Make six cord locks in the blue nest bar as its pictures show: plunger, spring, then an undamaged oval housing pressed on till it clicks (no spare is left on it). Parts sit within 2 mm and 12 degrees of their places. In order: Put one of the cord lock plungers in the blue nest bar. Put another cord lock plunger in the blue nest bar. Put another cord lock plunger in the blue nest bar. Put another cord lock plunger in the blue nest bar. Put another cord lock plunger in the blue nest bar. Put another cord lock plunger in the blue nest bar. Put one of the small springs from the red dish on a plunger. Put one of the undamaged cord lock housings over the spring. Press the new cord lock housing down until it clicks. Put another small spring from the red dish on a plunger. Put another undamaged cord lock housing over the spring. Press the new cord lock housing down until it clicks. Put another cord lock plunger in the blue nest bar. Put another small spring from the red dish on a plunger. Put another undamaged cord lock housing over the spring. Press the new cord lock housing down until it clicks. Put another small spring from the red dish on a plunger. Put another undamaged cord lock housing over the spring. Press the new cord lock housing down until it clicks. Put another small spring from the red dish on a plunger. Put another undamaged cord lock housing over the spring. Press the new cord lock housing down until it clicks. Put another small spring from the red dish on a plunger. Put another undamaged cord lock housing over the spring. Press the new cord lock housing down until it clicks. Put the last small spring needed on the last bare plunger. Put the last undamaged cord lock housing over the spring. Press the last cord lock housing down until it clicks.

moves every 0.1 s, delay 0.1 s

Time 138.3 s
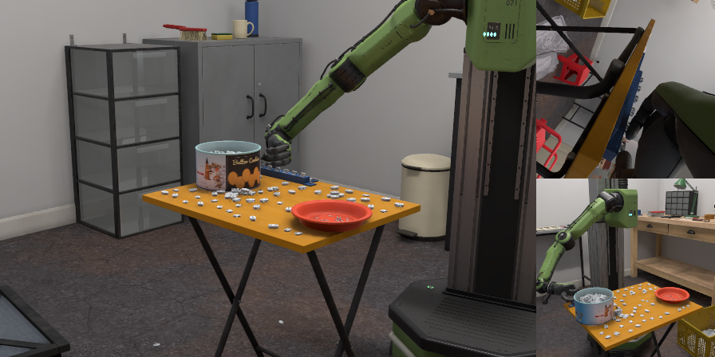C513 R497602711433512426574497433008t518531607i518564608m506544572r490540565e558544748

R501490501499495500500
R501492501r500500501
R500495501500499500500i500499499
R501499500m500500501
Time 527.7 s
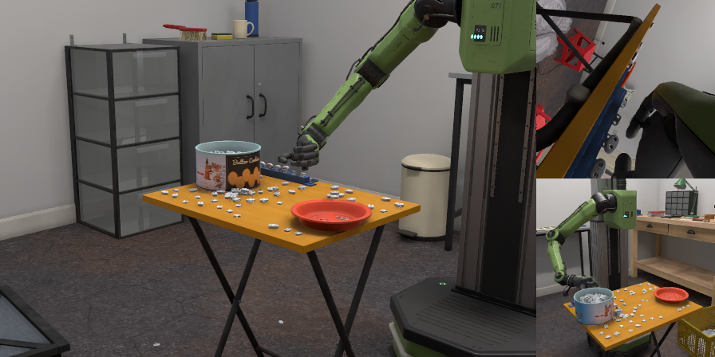C513 R513597695423507436564499423011t517528607i518565608m506543570r490541562e580544774

hold
R499500491500502500500r500500501
R500500484501505501500m500500501
R501500486
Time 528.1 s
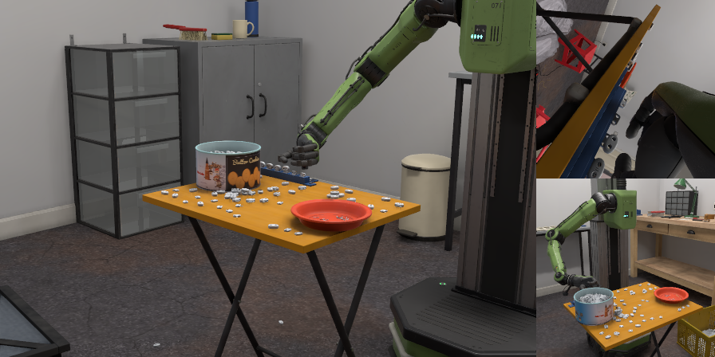C513 R513597694423508437563499422011t517528607i518565608m506543573r490540565e580544774

R502500494
hold
R501500499
hold
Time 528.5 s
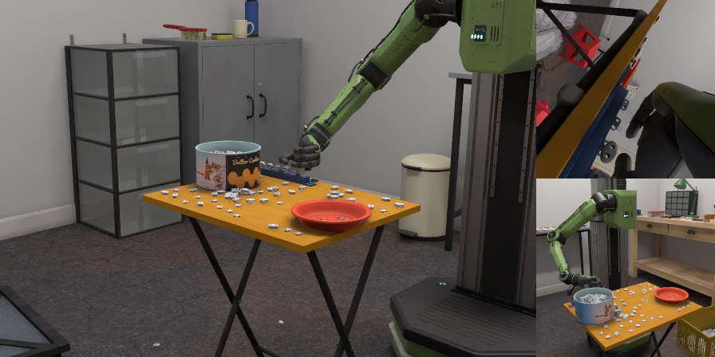C513 R513597690421507440560501420011t517528607i518565608m506543574r490540566e581546774

hold
R500502500499500499500
R500503501499501499500
R500504500500502500500
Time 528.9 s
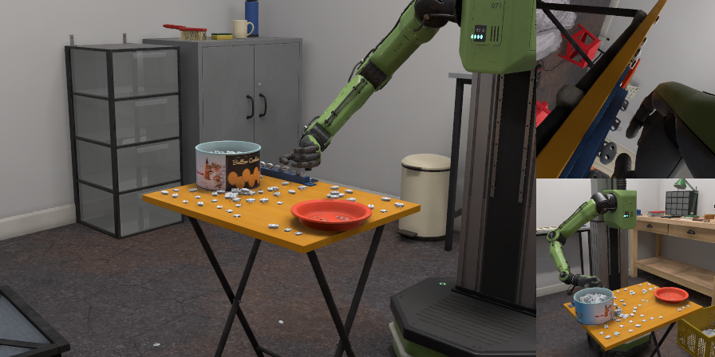C513 R513597690421508440560500420011t517528607i518565608m506543574r490540566e581546773

R500504500500503500500
R500506499500503500500
R499506500500503500500
R499505500
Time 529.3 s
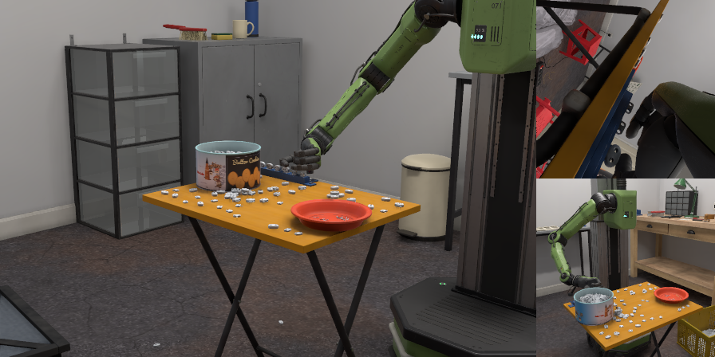C513 R513599690418507443558499418011t516528607i518565608m506543574r490540566e583548772

R499505501500502500500t503500500
hold
Rt505500500
hold
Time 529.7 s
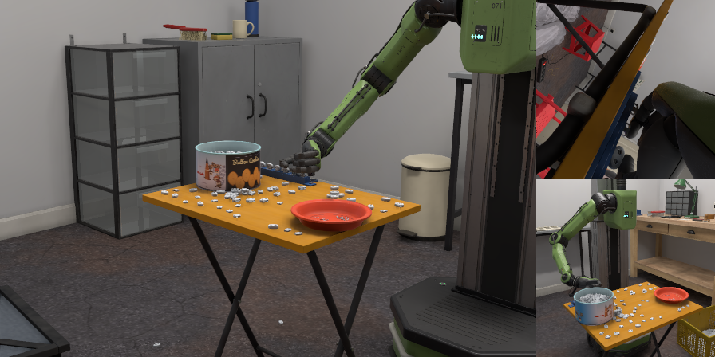C513 R513600690417507445556500417011t514529606i518565608m506543574r490540566e584550772

Rt507500500
hold
R500502501
R500498502t508500499e501495500
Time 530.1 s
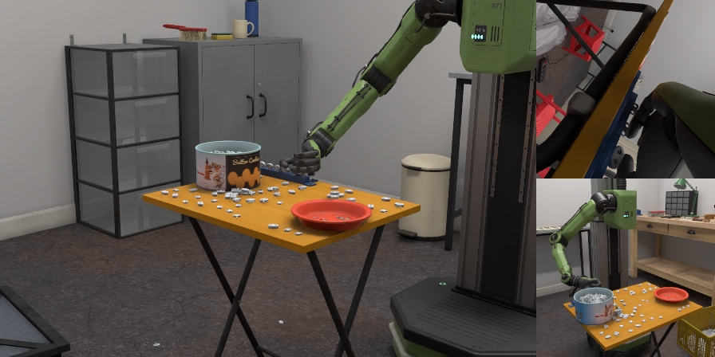C513 R513600690417507444556500417011t515529606i518565608m506543574r490540566e584550772

R500491502e501488500
R501483502e501481500
R501476501e499476501
R501470500500500500500t497500501e496473502
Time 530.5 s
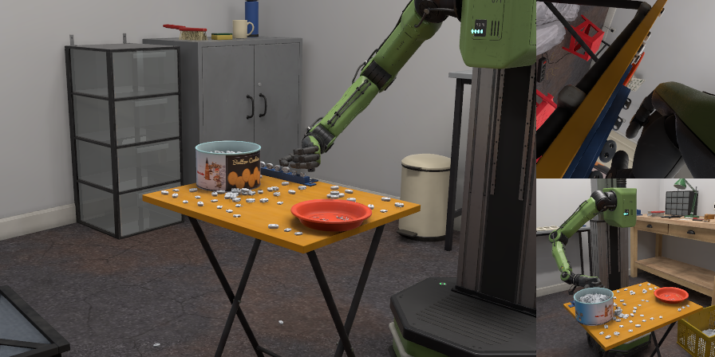C513 R512596690417508445555500417011t522528606i518565608m506543574r490540566e584545772

R500471500t495500501e496473502
R501474501e498476501
R501475501e499477500
R501475501e500477500
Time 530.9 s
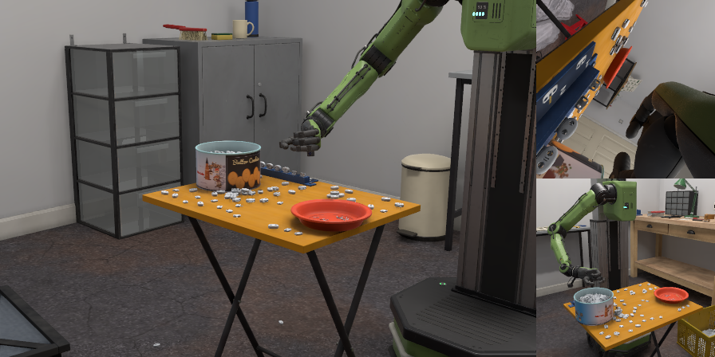C513 R512585690418508443557500418011t518529606i518565608m506543574r490540566e583534772

R501475501e500477500
R501475501e500477500
R501477501e500478500
R501481501e503481498
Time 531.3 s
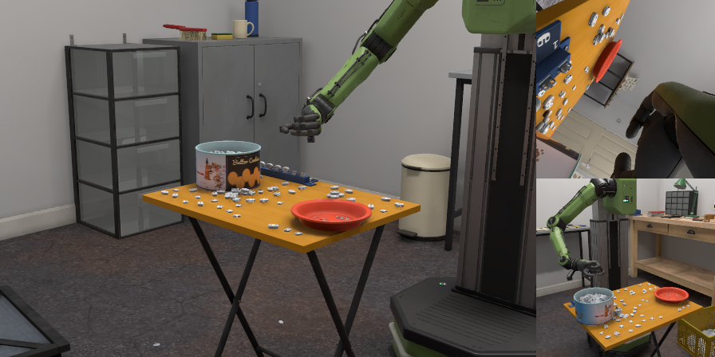C513 R513575690418508443557500418011t518529606i518565608m506543574r490540566e583524772

R500488501e503488498
hold
hold
hold
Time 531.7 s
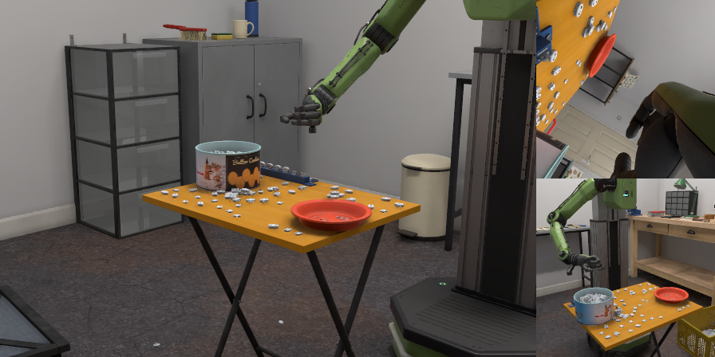C513 R513569691417508445555500417011t518529606i518565608m506543574r490540566e584518772

hold
hold
B500500501
B500500508
B500500520
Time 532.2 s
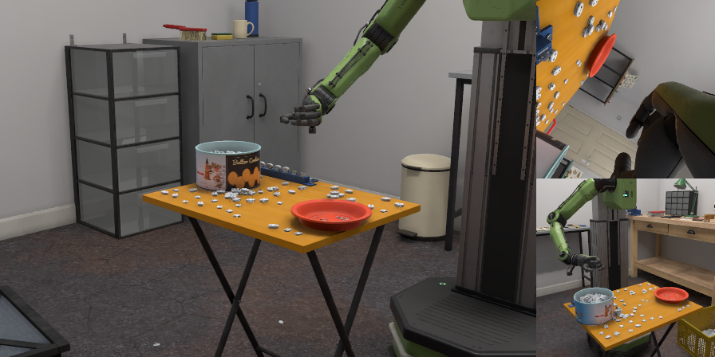C513 R513570690417508445556500417011t518529606i518565608m506543574r490540566e584518772

R501500499 B500500533
B500500543
R500499499 B500500553
R500499499 B500500562
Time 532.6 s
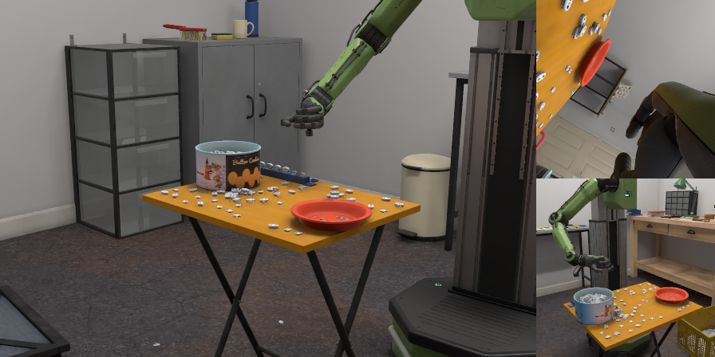C513 R514570676423508436564500423011t518529606i518565608m506543574r490540566e578518766

B500500569
B500500574
B500500578
B500500580
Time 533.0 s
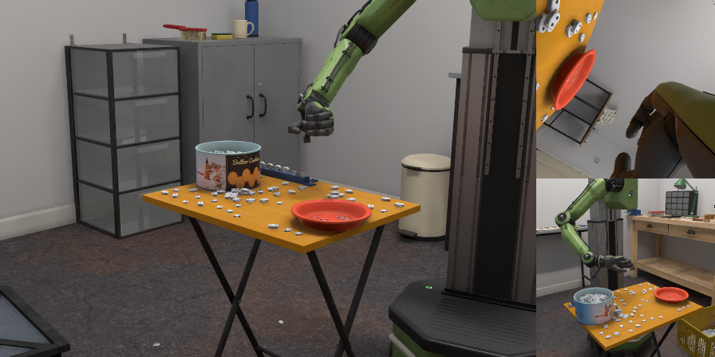C513 R521569647438508422578500438011t518529606i518565608m506543574r490540566e565518749

B500500579
B500500577
B500500574
B500500568
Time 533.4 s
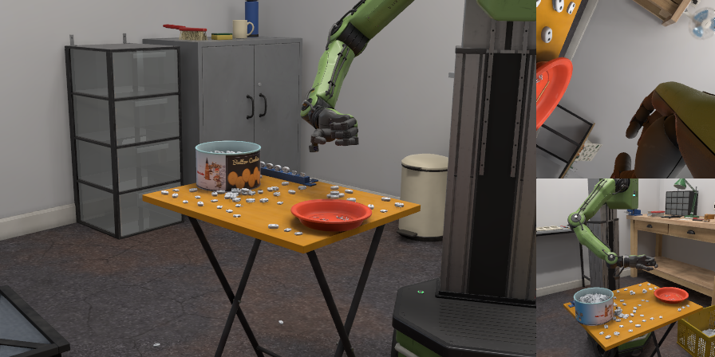C513 R535569618458508410591500458011t518529606i518565608m506543574r490540566e555518727

B500500561
B500500552
B500500543
B500500532
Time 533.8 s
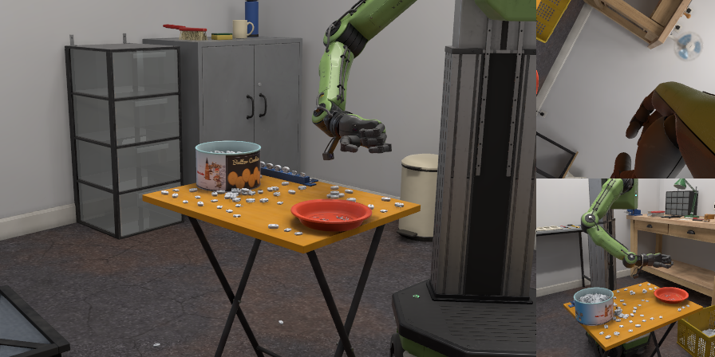C513 R551569598474508404597500474011t518529606i518565608m506543574r490540566e551518709

B500500520
hold
R499500501
hold
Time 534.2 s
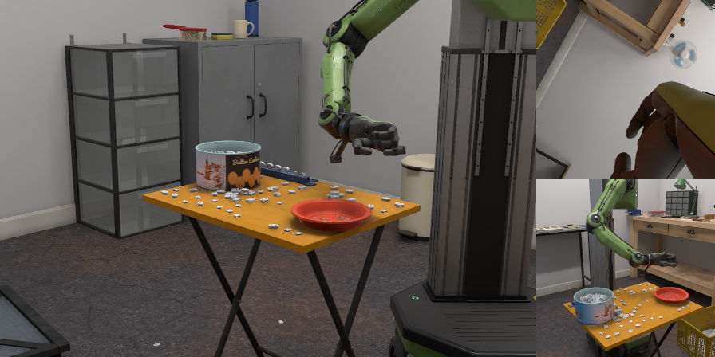C513 R556569593479508403598500479011t518529606i518565608m506543574r490540566e550518702

hold
hold
R498504494504504495500t500504500i500495500
R495508488509508490500t500505500
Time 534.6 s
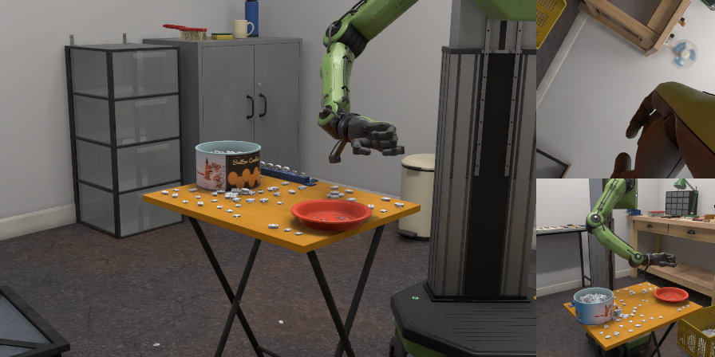C513 R555570594478508403598499478011t518529606i518565608m506543574r490540566e550518702

R492512483513512485500i501495500
R490513481515515481500i501496500
R489514481516517479500t500501500
R489512482515519479500t500502500
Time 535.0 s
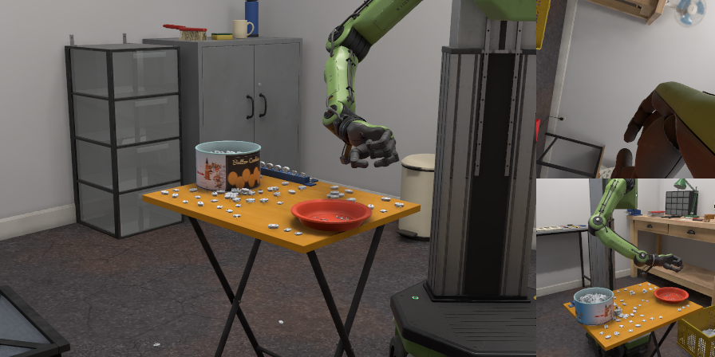C513 R551576587466533412589482459003t518534607i519559608m506543574r490540566e552521699

R488511484515520479500t500500499
R488509486514521479500t500501498i500497498m500500499
R488508489512521479500t500502500i499500500m500501500
R487507491511522480500t500502500i500497499
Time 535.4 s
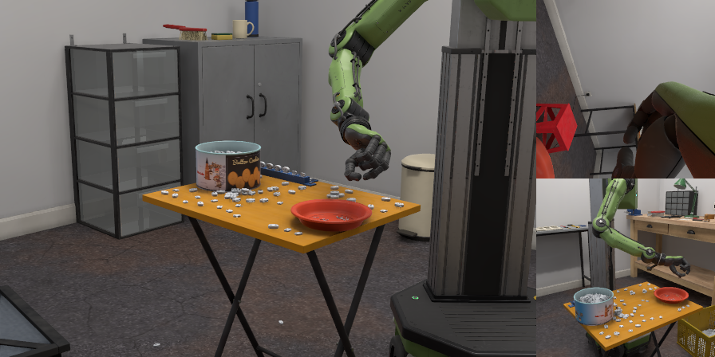C513 R545581581458562434564469430000t518535605i519557607m506543574r490540566e553524695

R487506493510523481500t500505499i501495498m500500497r500500497
R487505495509524481500t500500501i500501500m500500501r500500501
R487505497508525482500t500499501m500500501r500500501
R488504499507526482500
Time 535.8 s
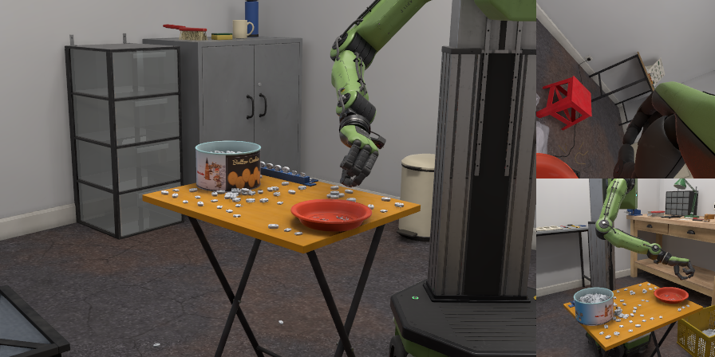C513 R539585580460581458527467410000t518538606i519555607m507543573r490540565e554526690

R488503501506526483500
R488503502505527484500
R488503503504528485500
R489503505503528486500
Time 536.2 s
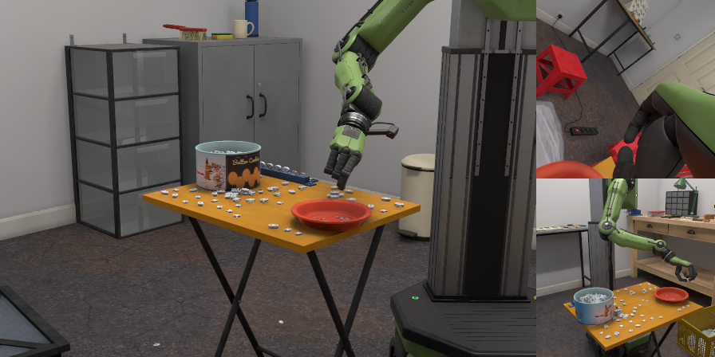C513 R535587582470593479482473406000t518536607i519558608m507544574r490540566e555527686

R490502506503529487500
R490502507502529488500
R491502508502530489500
R491503509502530490500
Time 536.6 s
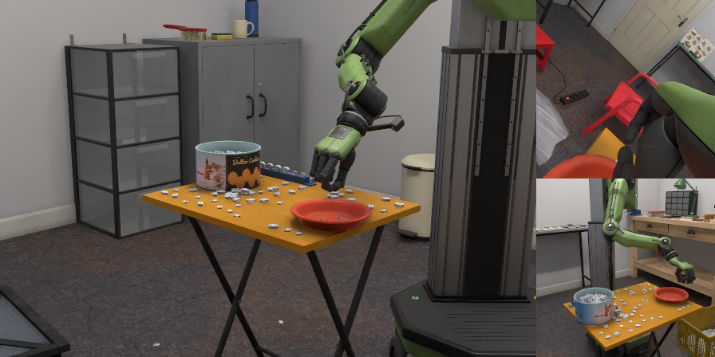C513 R531589585483598492440483422000t518536607i519558608m507544574r490540566e556529682

R492503510501530490500
R494502511500531491500
R495502511501531492500
R495503511501531493500
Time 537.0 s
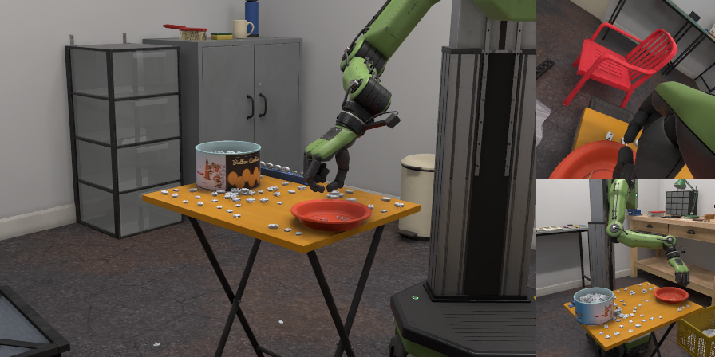C513 R529590590495600498410495457000t518536607i519558608m507544574r490540566e559531676

R496503512501531494500
R497503512501531496500
R499503512500532496500
R500503512501532497500
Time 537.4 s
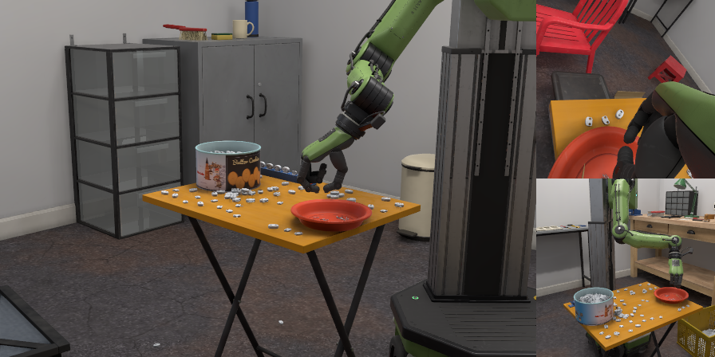C513 R528592595503600499400503502000t518536607i519558608m507544574r490540566e561533669

R501502512501532498500
R503502511501531499500
R504503511502531500500
R505503510503532501500
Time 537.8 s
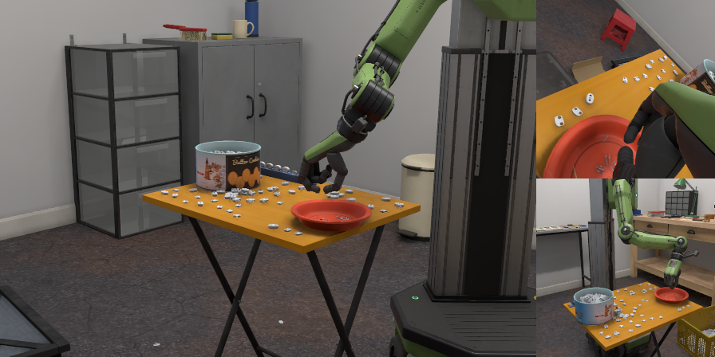C513 R529593599504600498412505547000t518536607i519558608m507544574r490540566e565534662

R506503509503532503500
R507503509503530504500
R507502508503525504500
R507500505503519503500
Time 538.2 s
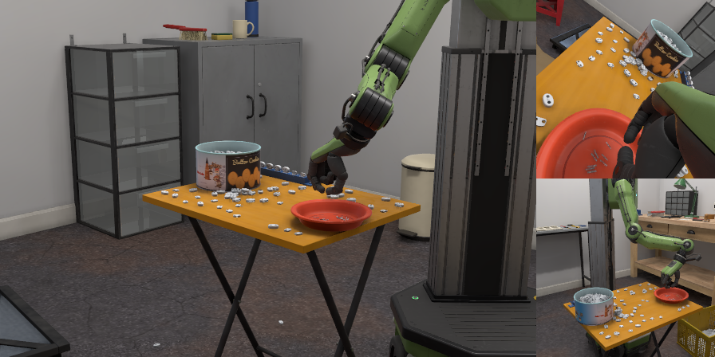C513 R532595603500600501442499581000t518536607i519558608m507544574r490540566e568533652

R504499503502510502500
hold
hold
R500500500500500500500
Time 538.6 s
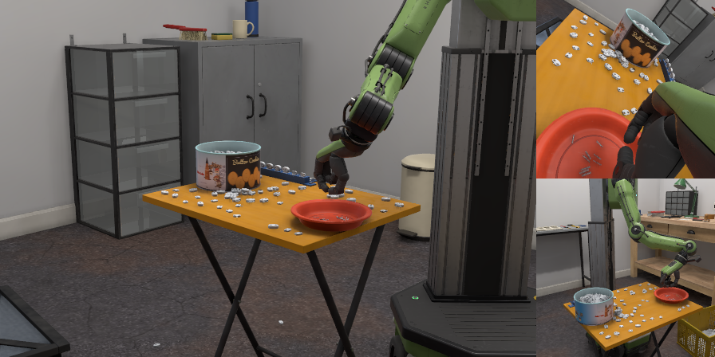C513 R533595604498600504453496588000t518536607i519558608m507544574r490540566e570533648

R500501500
R500505500e500504499
R500510500e500511500
R500513500e500514500
R500510499e500511499
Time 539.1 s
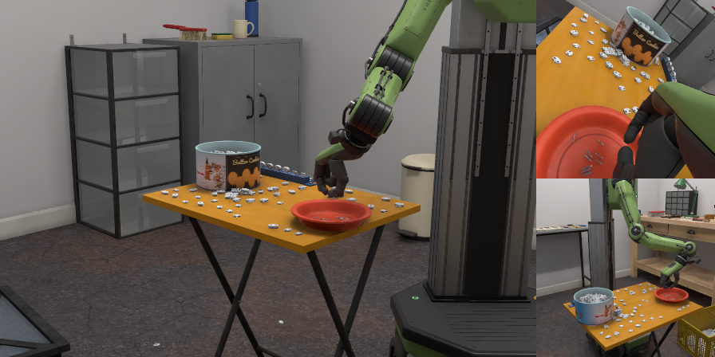C513 R533597604498600504453496588000t518536607i519558608m507544574r490540566e570534648

hold
hold
hold
hold
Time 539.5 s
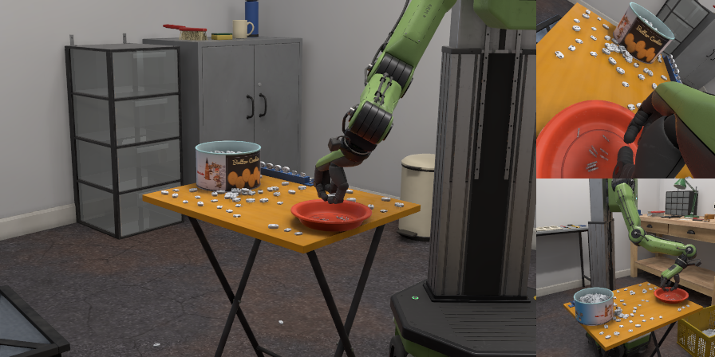C513 R533599604498600504453496588000t518536607i519558608m507544574r490540566e570537648

R502496499499499500500
R504492498499498500500
R503493499499498500500
hold
